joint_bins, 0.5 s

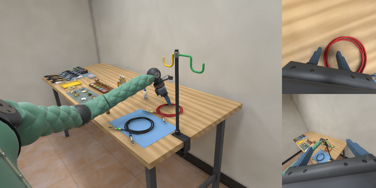R joints 75 20 -25 129 -117 86 32, 604 14 627, 58 78 -22, 80 -59 0, 110. L joints 43 50 -22 71 -115 82 -29, 918 645 32, 37 -20 -90, -47 -88 0, 48. Torso joints 612. Camera 228 -291 576, 43 82 -38, 87 -49 -8

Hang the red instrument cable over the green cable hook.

128 128 128 128 128 128 128 255 127 127 127 125 127 125 127 111 128
